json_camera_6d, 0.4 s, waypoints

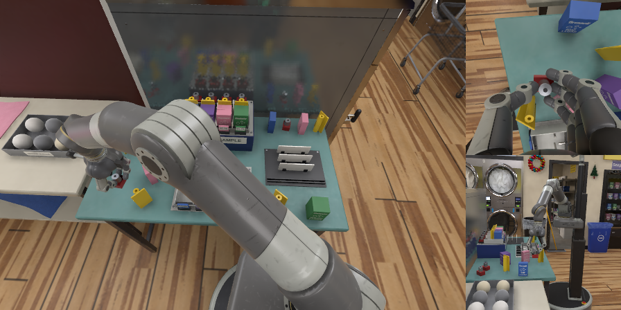R -427 81 816, -14 49 86, 18 -84 50, 21, tips 0 -21 175, 30 13 176, 0 24 179, -30 12 176. Base. Head 15 56. Camera 1704, 0 -56 -83
{"arm": {"position": [-0.427, 0.081, 0.816], "rotation": [-0.973, -0.227, -0.027, 0.183, -0.844, 0.505], "gripper": 0.021, "thumb": [0.000, -0.021, 0.175], "index": [0.030, 0.013, 0.176], "middle": [0.000, 0.024, 0.179], "ring": [-0.030, 0.012, 0.176]}, "base": [0.000, 0.000, 0.000], "head": [0.270, 0.978]}

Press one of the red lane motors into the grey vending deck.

{"arm": {"position": [-0.340, 0.042, 0.797], "rotation": [-0.970, 0.088, -0.225, -0.195, -0.836, 0.513], "gripper": 0.007, "thumb": [0.000, -0.020, 0.175], "index": [0.030, 0.016, 0.177], "middle": [0.000, 0.016, 0.177], "ring": [-0.030, 0.015, 0.177]}, "base": [0.000, 0.000, 0.000], "head": [0.269, 0.977]}
